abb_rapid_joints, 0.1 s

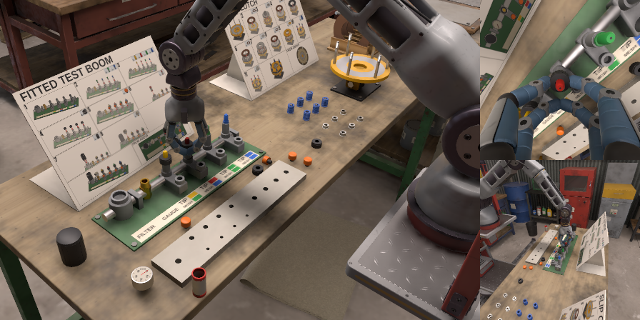R joints -7 51 92 0 38 144, 838 75 895, -1 0 -100, -73 -69 1, 22, tips 18 -19 146, 18 19 146, -18 5 141, -18 -4 141. Torso joints 504. Base. Camera 162 734 1576, 48 -63 -61, -78 -63 3
MoveAbsJ [-7.1,50.8,91.8,-0.3,37.9,143.8], vmax, fine, tool0;
g_MoveTo 21.7;
Set_thumb [18.4,-18.5,146.2];
Set_index [18.4,19.1,146.3];
Set_middle [-18.4,5.1,141.2];
Set_ring [-18.4,-4.4,141.5];
Set_torso [503.8];
Set_base [0.0,0.0,0.0];

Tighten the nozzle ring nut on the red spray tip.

MoveAbsJ [-7.2,51.4,90.4,0.1,38.6,166.1], vmax, fine, tool0;
g_MoveTo 6.8;
Set_thumb [18.7,15.5,127.2];
Set_index [18.4,-26.7,116.9];
Set_middle [-18.4,-24.2,121.0];
Set_ring [-18.4,24.8,120.3];
Set_base [0.0,-0.1,0.0];
